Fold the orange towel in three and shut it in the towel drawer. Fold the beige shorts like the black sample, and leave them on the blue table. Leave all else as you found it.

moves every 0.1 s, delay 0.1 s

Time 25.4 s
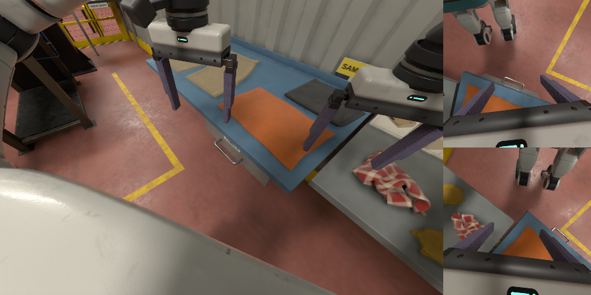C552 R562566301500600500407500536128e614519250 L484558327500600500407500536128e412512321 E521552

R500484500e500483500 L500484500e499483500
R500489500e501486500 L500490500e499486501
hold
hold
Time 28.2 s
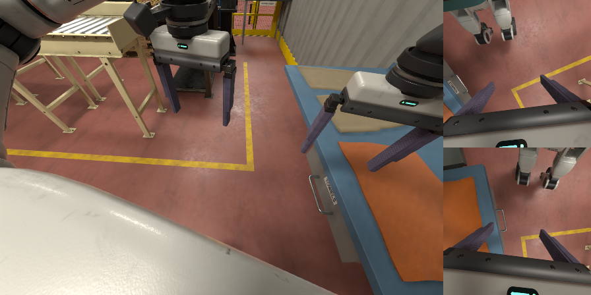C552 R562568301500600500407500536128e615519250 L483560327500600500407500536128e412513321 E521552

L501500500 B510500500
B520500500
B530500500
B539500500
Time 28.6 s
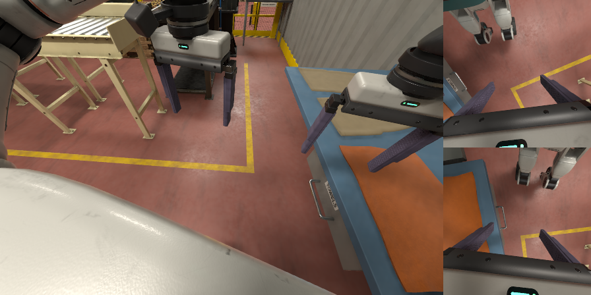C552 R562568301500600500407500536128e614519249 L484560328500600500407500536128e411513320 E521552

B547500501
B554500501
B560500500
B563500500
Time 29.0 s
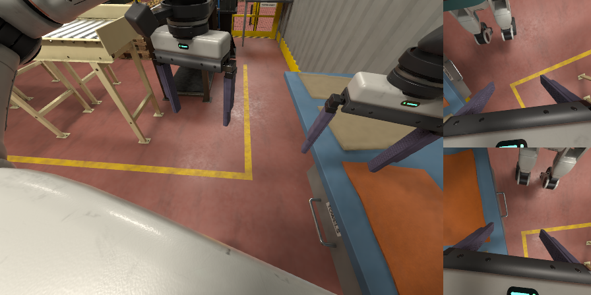C552 R562568301500600500407500536128e613519247 L484560328500600500407500536128e410513318 E521552

B565500501
B567500501
B567500501
B564500500
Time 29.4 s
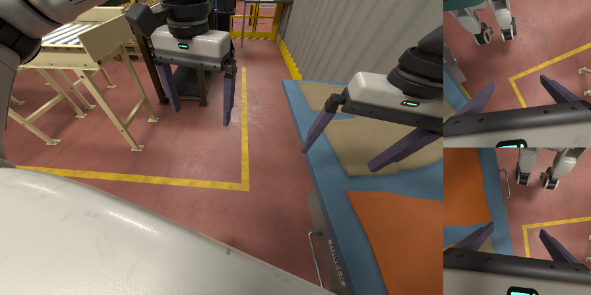C552 R562568301500600500407500536128e613519246 L484560328500600500407500536128e410513318 E521552

B560500500
B556500500
B550500501
B542500501
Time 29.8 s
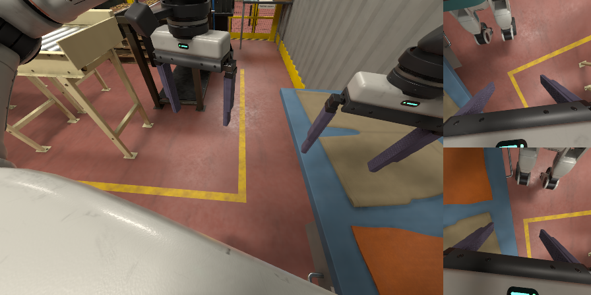C552 R562568301500600500407500536128e613519247 L484560327500600500407500536128e410513318 E521552

B534500500
B525500500
B515500500
hold
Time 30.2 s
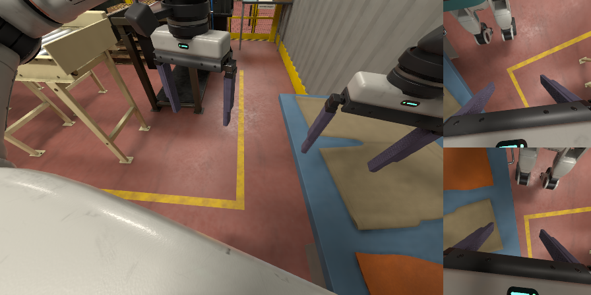C552 R562568301500600500407500536128e614519249 L484560327500600500407500536128e411513320 E521552

B500500496
B499500488
B500500480
B500500472
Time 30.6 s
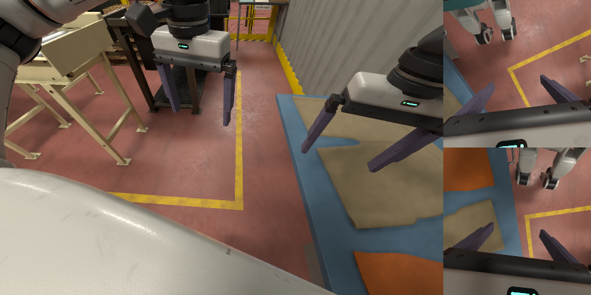C552 R562568301500600500407500536128e614519251 L484560327500600500407500536128e411513320 E521552

R501500500 L501500500 B501500464
R501500499 B501500457
B500500451
B500500445
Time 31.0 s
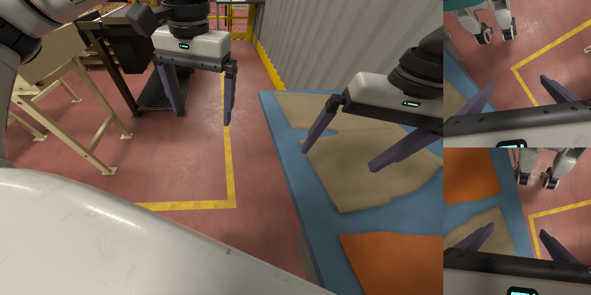C552 R562568301500600500407500536128e614519252 L484560327500600500407500536128e410513319 E521552

B500500439
L501500500 B500500434
R501500500 B500500430
B500500426
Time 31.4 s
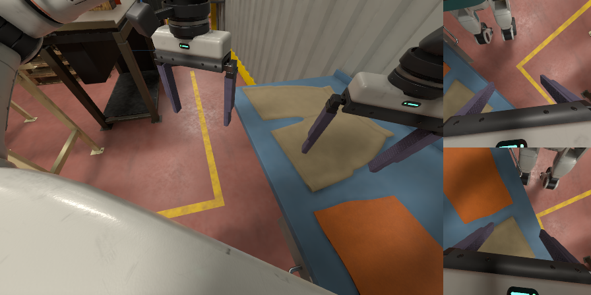C552 R562568301500600500407500536128e614519253 L484560327500600500407500536128e409513319 E521552

B500500423
B500500421
B500500419
B500500418
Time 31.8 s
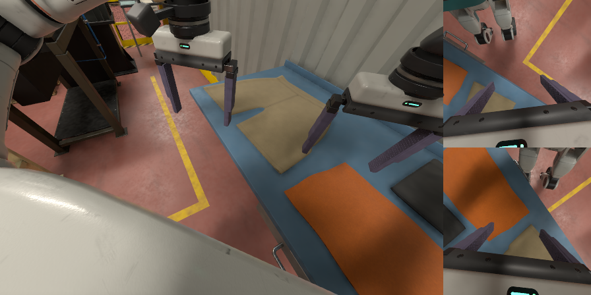C552 R563568301500600500407500536128e614519253 L484560327500600500407500536128e409512319 E521552

B500500418
B500500419
B500500421
B500500424
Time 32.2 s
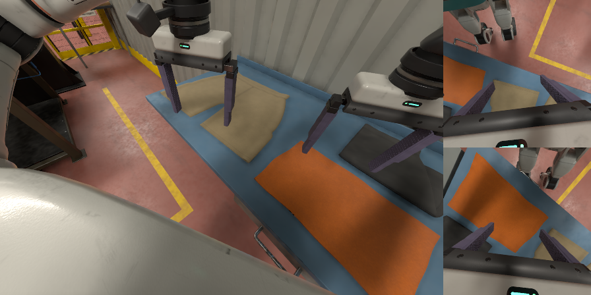C552 R563568301500600500407500536128e614519253 L484560327500600500407500536128e409512319 E521552

B500500427
B500500430
B500500434
B500500440
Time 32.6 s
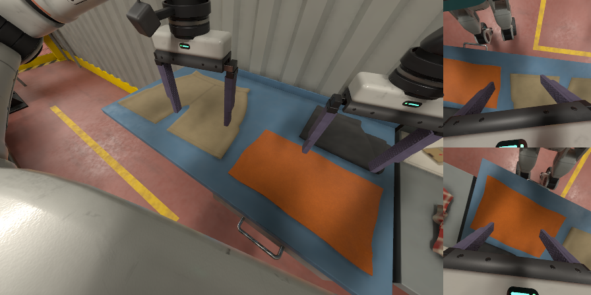C552 R563568301500600500407500536128e614519253 L484560327500600500407500536128e409512319 E521552

B500500446
B500500452
B500500459
R499500500 L499500500 B500500466
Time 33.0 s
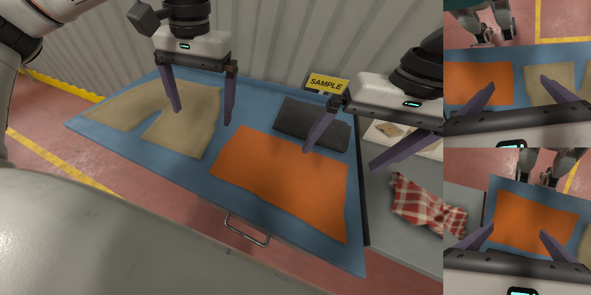C552 R563568301500600500407500536128e614519252 L484560327500600500407500536128e410512320 E521552

B500500473
B500500481
B500500489
R499500501 L499500500
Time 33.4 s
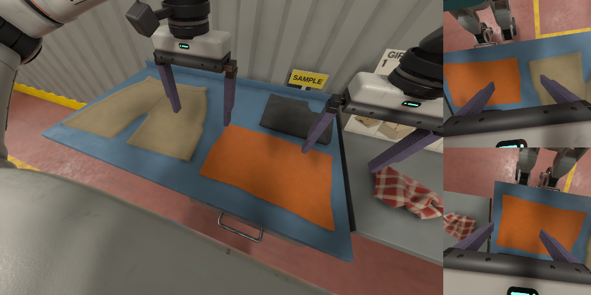C552 R562568301500600500407500536128e615519250 L484560327500600500407500536128e411513321 E521552

hold
hold
hold
hold
E488498
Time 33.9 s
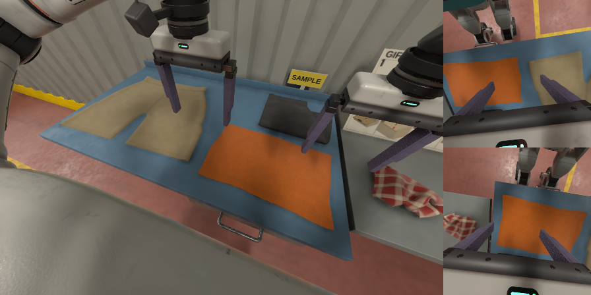C552 R562568301500600500407500536128e614519250 L484560327500600500407500536128e411513321 E521552

E464495
E437491
E423490
E431491
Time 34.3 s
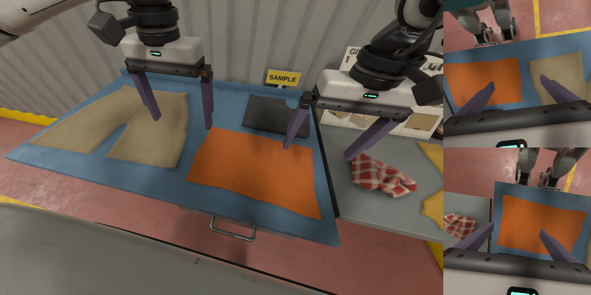C550 R550569311500600500402500520128e610519269 L468560324500600500402500520128e398513305 E511550

E456494
hold
hold
hold
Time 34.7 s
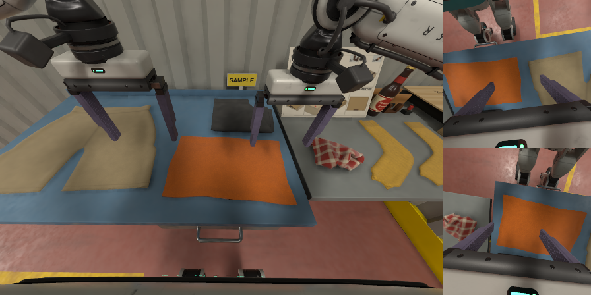C549 R534569319500600500400500501128e601519290 L451561316500600500400500500128e386513284 E500549

hold
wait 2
R491501499500500500460 L501503508500500500460
R482503497500500500460 L503506516500500500460
R476505497500501500460 L504509521500501500460
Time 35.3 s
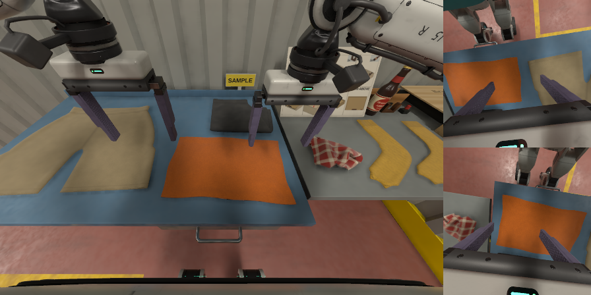C549 R532569319500600500400500500128e600519291 L451561317500600500400500500128e386514284 E500549

R474505497 L504510523
R471506496500500500460 L504511526501500500460
R468507495500500500460 L505513527501500500460
R465508495500501501460 L506515529500501500460
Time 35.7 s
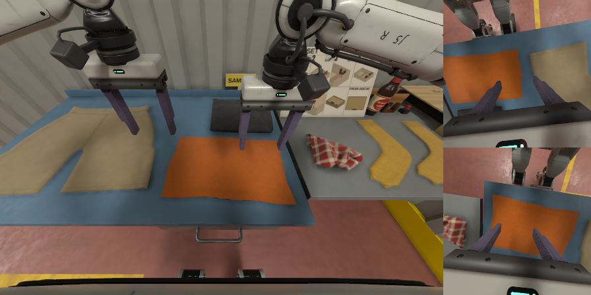C549 R521572317500600500400500501085e591519296 L453565327500600500400500501088e391516289 E500549

R464508495500501501477 L506517530500501500471
R462509495 L506519530501501500500
R461510495 L505522530e515506510
R461511495500501500500 L505524529501501500500
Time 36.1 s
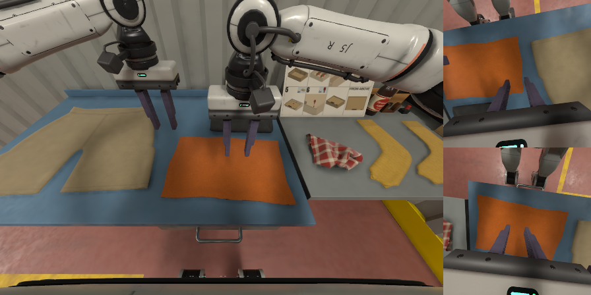C549 R505575315500600500400500502040e577520302 L455573340500600499400500502040e398519294 E500549

R461512494 L505525527
R460514494 L505527524501501500500
R461515495 L504529521
R462516495501501501500 L503529517501501500500
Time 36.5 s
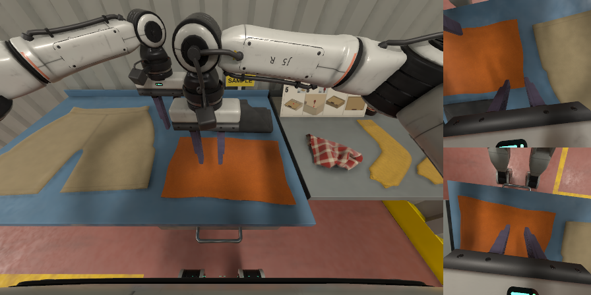C549 R487581313501600499400501503040e561521305 L458584352500600499400500503040e406524299 E500549

R464517495 L502529514
R466519495 L502528510
R468520497500501501500 L502527507501501500500
R471521497 L501524504
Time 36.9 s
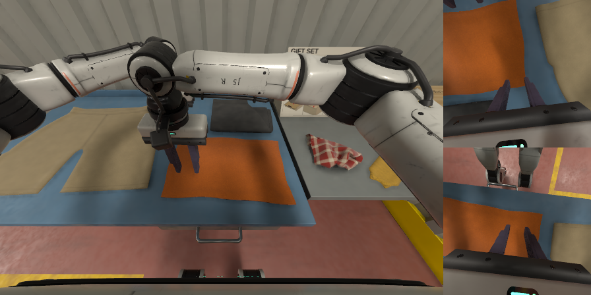C549 R471589311501600500400501504040e546525304 L459597358500600499400500504040e410530301 E500549

R475522497 L500520503e500505500
R480523498 L500513501e500502501
R484523498e485508496 L501505501
R489521499 L501502500
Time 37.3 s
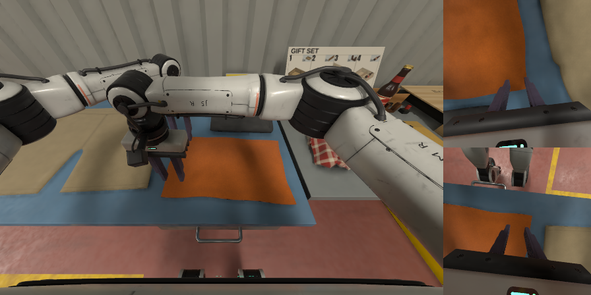C549 R460598309500600499400500505040e535530302 L459605359500600500400500505040e411533302 E500549

R492519500501501500500
R496512500
hold
hold
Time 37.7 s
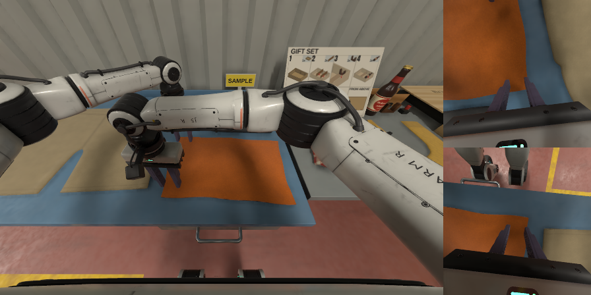C549 R456606309501600500400501506040e531533301 L459607359500600500400500505040e412534302 E500549

R498506500 L499506500
R497512500 L498512500
R498513500 L498513500
R500510501 L499510500
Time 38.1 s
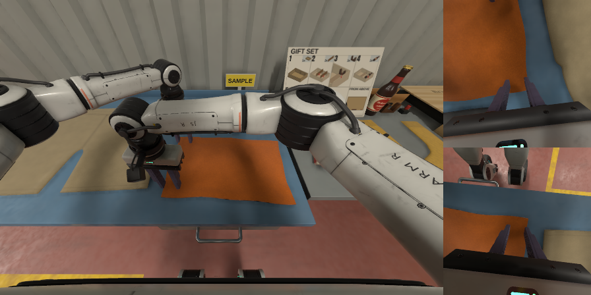C549 R456609309500600500400500506040e530535301 L459609359500600500400500505040e411535302 E500549

R500507500 L500507500
R500504500 L500504500
R500503500 L500503500
R500503500 L500504500
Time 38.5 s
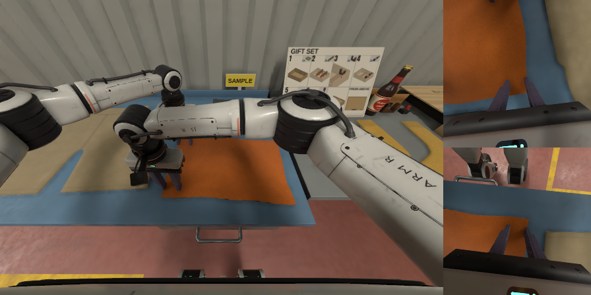C549 R456612309500600500400500506040e530536301 L458612360500600500400500505040e411537302 E500549

R500503500
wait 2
R500502500499500500497 L500503500500500500497
L500502500
R502502499 L502502500
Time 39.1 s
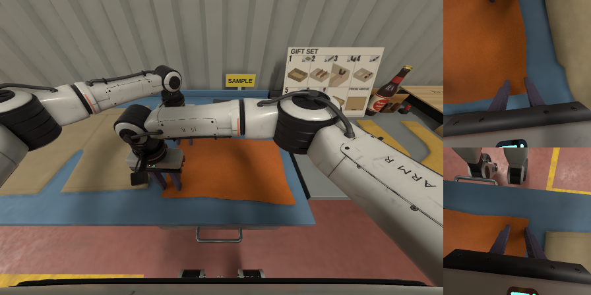C549 R456612309500600500400500506040e530536301 L458612360500600500400500505039e411537302 E500549

R504502499 L504502500500500500497
R505502500500500500497 L505502500
R506502500 L506502499499500500497
R506502500500500500497 L506503499
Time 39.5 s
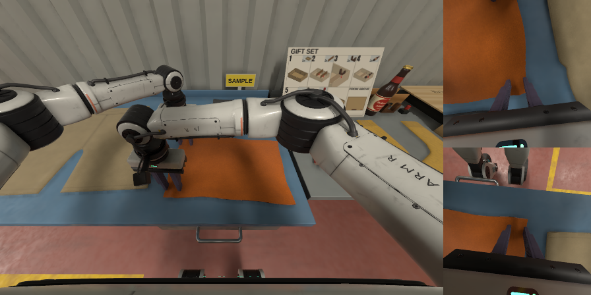C549 R457612309500600500400500506034e531536301 L460612360500600500400500505031e412537302 E500549

R506502500 L506503500500500500497
R505502500499500500497 L505502500
R505502499 L504502499500500500497
R503502499500500500497
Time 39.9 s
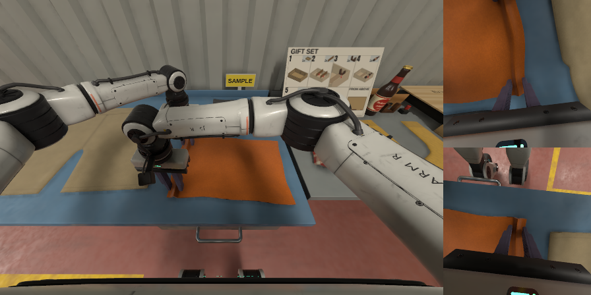C549 R459612309500600500400500506027e533536302 L462612359500600500400500505025e414537302 E500549

L501502500500500500497
R501502500500500499497
L501503500500500500497
R500502500499500500492 L501502500500500500492
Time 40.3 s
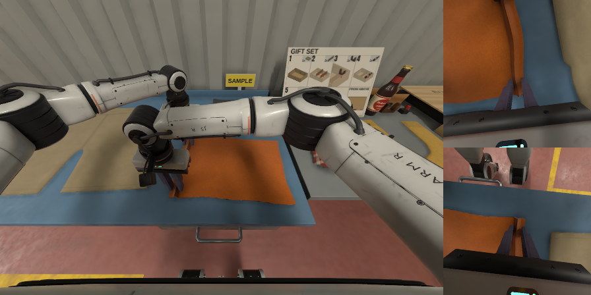C549 R460612309500600501400500506022e534536302 L462612359500600500400500505019e414537302 E500549

R501502500 L501502500
R502502500500500500494 L501502500499500500494
R502501500500500500500
R501502500500500500497 L501502500500500500497
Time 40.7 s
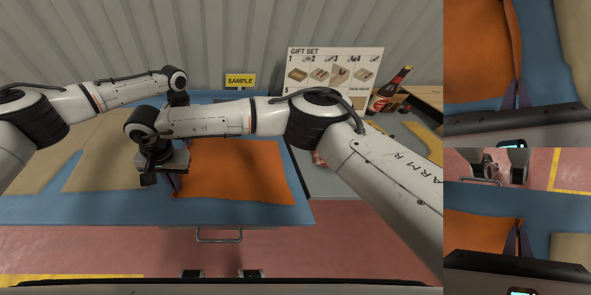C549 R460612309500600500400500506007e534536302 L463612359500600500400500505007e414537303 E500549

hold
hold
hold
R505494499499500501497 L505495500500500501497
R509487499500500502500 L509488499500500502500
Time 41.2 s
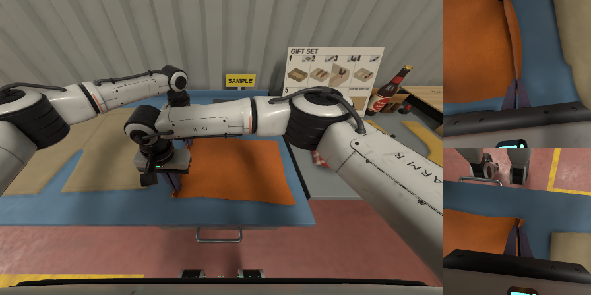C549 R460612309500600501400500506004e534536302 L463612359500600500400500505004e414537303 E500549

R511485499500500503500 L512484500501500503500
R512485499500500503500 L512484499501500504500
R513485499500500503500 L512485499501500504500
R514484499501500504500 L513485500501500504500
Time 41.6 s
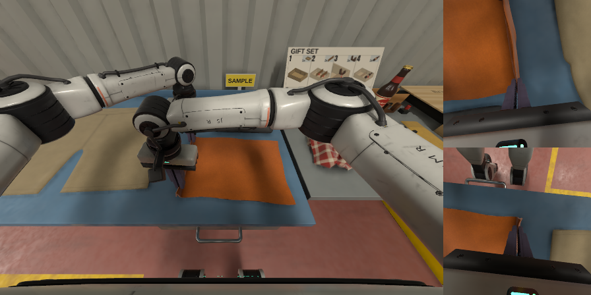C549 R465606309496600501400496506004e542533304 L468606359496600501400496505004e419534304 E500549

R515484500501500504500 L515485500501500504500
R515485500501500504500 L515485499502500504500
R515487499501500504500 L515486499503500504500
R516488499502500504500 L516488499503501505500
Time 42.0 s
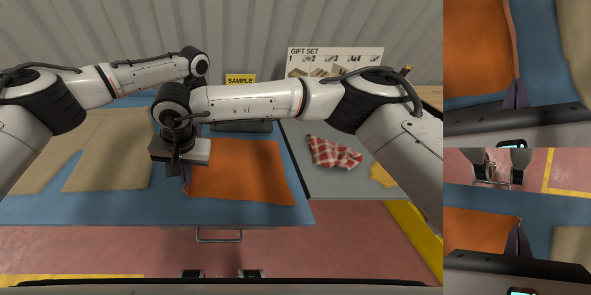C549 R471599308489599503401489506004e553530305 L474599359490599503401490505004e426530305 E500549

R517489499502500504500 L517489500503501505500
R517490499503500505500 L517490499504501505500
R517493499503501505500 L517493499504501505500
R517496499503501504500 L518496499504501505500e521494499
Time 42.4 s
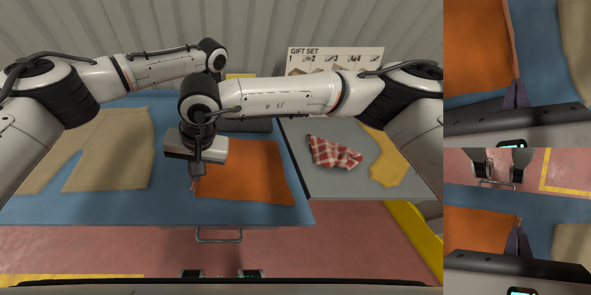C549 R478594308483598507402482505004e565528305 L481594358483598508402483505004e434527305 E500549

R517499499503500504500 L517499500505501505500e521494499
R517501499504501505500 L517501499506501505500
R517504499504501505500 L517504499506501504500
R517507499505501504500 L517506500506502504500
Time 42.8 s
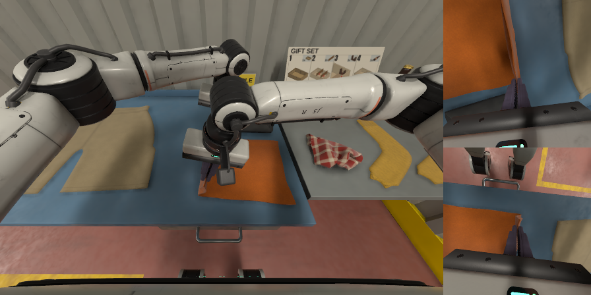C549 R486593308476596513403475505004e577528303 L489593358476596515403475505004e443525305 E500549

R517509499505501504500 L517509500506502504500
R517510499505502505500 L517510499507502504500
R516512499505502505500 L516512499507502505500
R515513498505502504500 L515513499507502505500
